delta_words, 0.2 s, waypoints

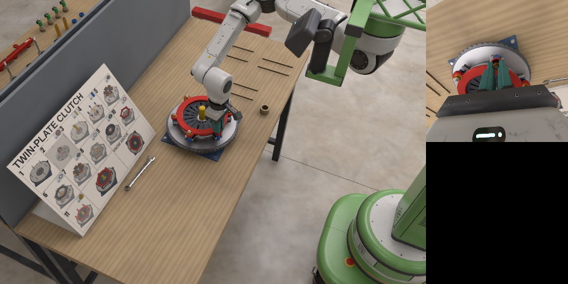R 20 1138 961, 0 100 -1, -56 -1 -83, 12. Base. Camera 1250, 0 79 62, 100 0 0

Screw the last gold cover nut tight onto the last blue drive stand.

R right 0 cw 29 close 12 B500500500
